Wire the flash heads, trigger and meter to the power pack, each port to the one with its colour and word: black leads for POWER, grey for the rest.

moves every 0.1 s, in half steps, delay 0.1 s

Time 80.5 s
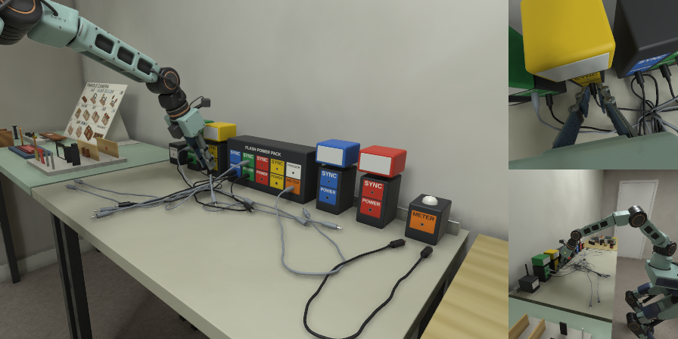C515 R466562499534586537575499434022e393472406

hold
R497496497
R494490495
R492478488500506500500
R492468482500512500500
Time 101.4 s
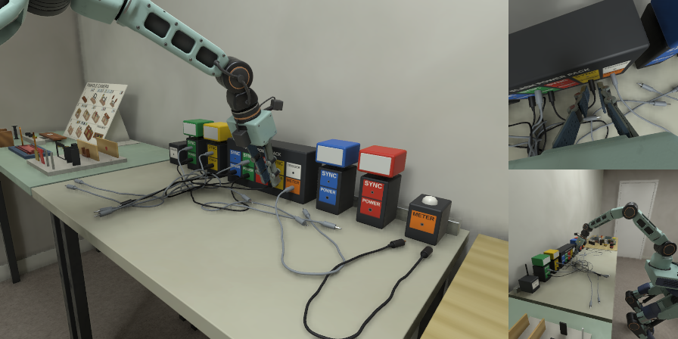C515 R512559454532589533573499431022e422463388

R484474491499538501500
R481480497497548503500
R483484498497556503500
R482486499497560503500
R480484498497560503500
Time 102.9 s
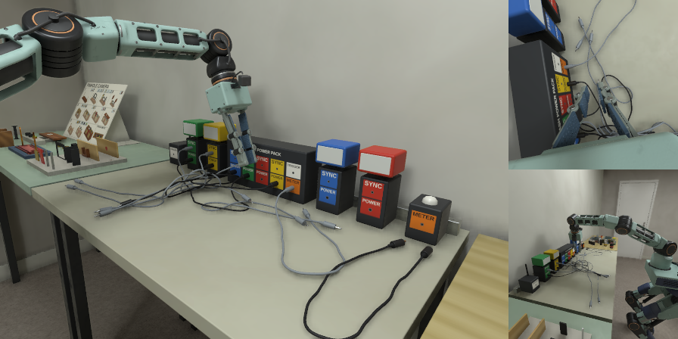C515 R497546451528593475435500424022e411485409

R493506499501532501500
R499508499501520501500
R497504500501510501500
hold
hold
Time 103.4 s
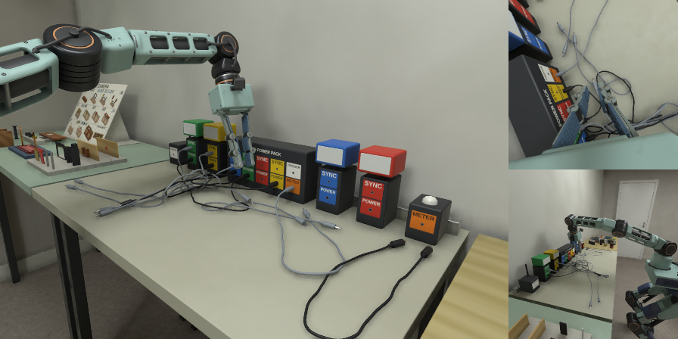C515 R496547450522593471420500440022e419491408

hold
R506508497
R508518491503498503500
R513534485504494504500e479492505
R515546481506492505500e479492505
R513554482506494505500e486496504
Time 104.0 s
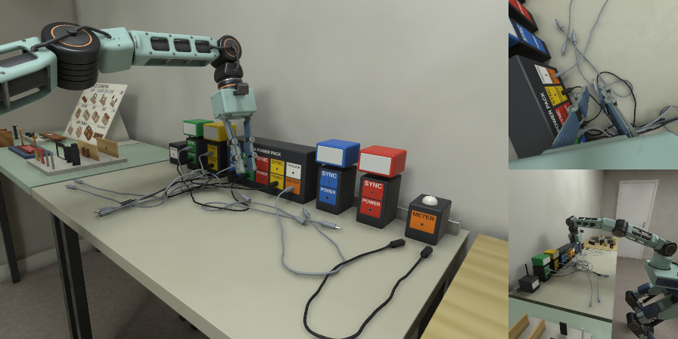C515 R497551448521594473421500438022e418491408

R509550487506496503500e486500506
R501544499
R495538506500498500500
R491528513
R489520515
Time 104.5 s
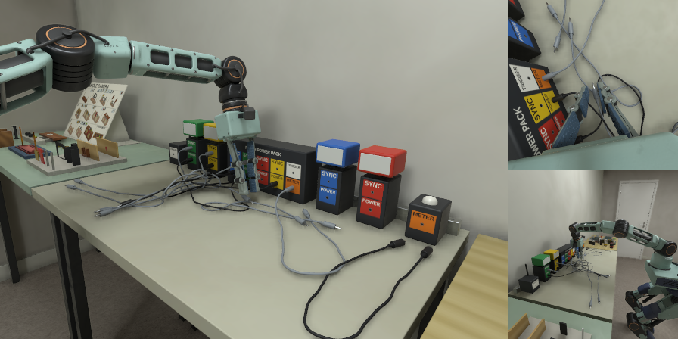C515 R499564446519596477423500436022e415492410

R489514512
R492510509
hold
hold
hold
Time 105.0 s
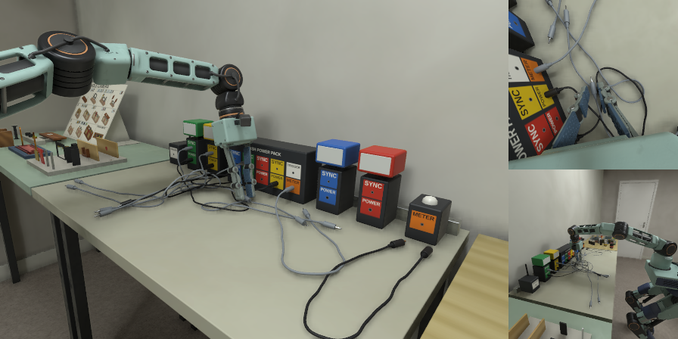C515 R497567449519595477424500435022e414494411

R500500500500500500478
hold
hold
hold
hold
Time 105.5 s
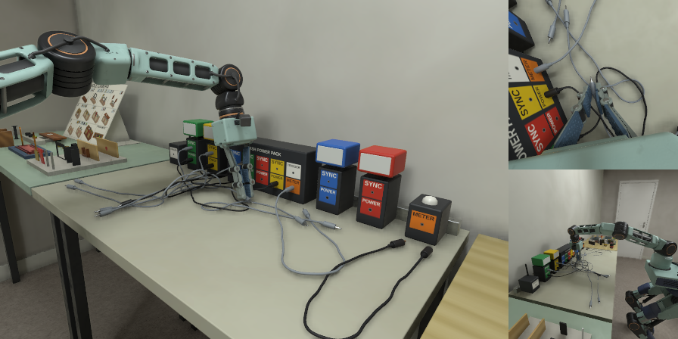C515 R497567449519595477424500435011e414494411

hold
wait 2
R500496500
R500490500
R501480499500494500500
R501472499499484499500
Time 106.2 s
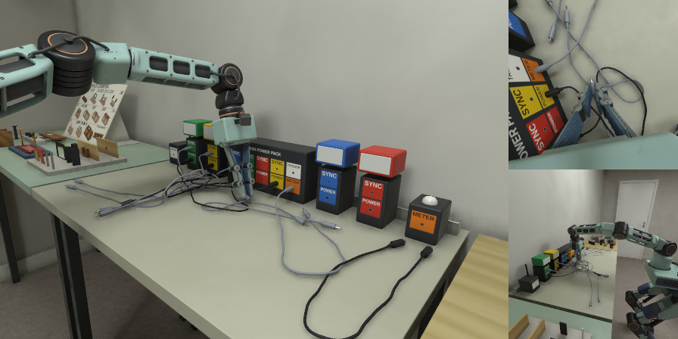C515 R497567449519595477424500435011e414493411

R503466500499470499500
R504464501497458497500
R506464503497450497500
R507464501497444494500
R507466501498440496500
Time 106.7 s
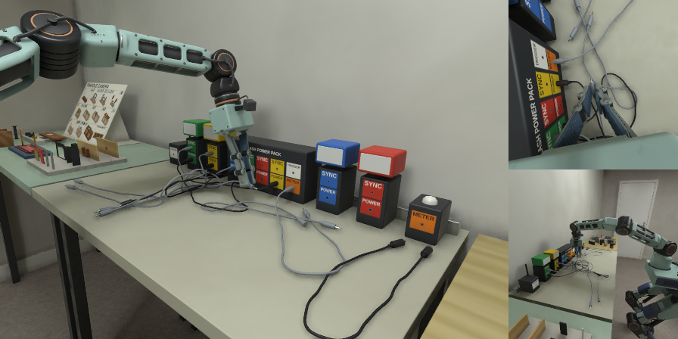C515 R498558449527595483447499415011e409485409

R506468503498440496500
R507468501498440496500
R506468500500440494500e483446468
R508470500500440494500
R511478499501442496500
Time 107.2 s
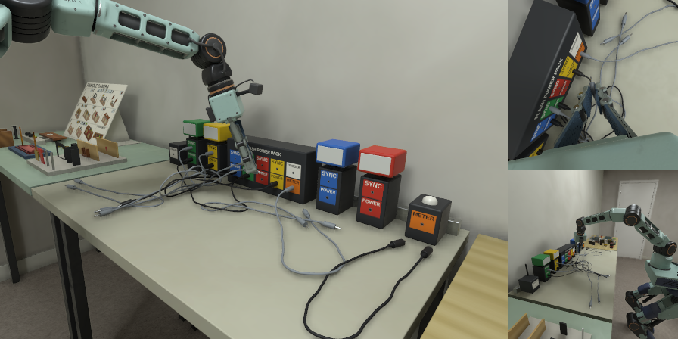C515 R500549449536593500500499400011e402469402

R515490498501440496500
R518500498501440496500
R523508499503442497500
R527514500503444497500
R526516502503452497500
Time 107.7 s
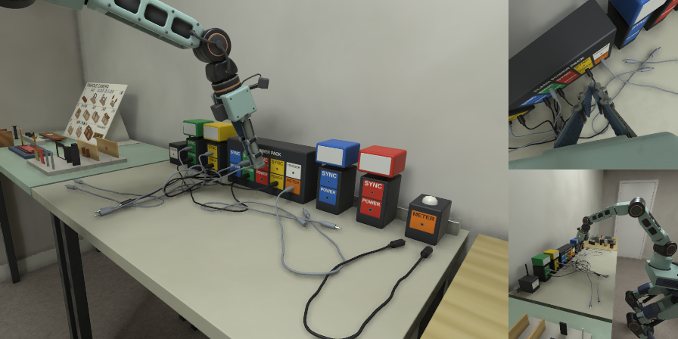C515 R504547449534592520553499415011e408458390

R522516506503466497500
R517514508501478499500
R512512508
R507508507500496500500
hold
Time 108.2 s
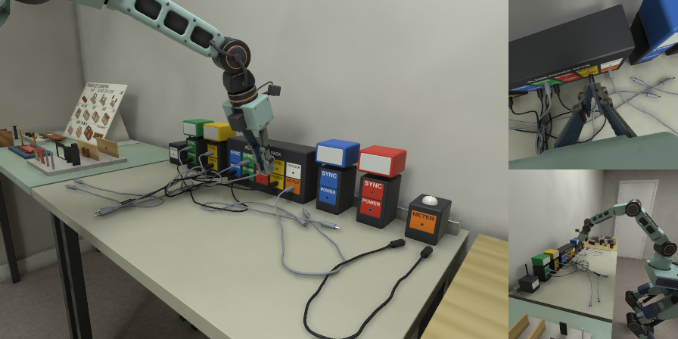C515 R509551451529591531574499433011e418459386

hold
hold
hold
R502498504
R506498508
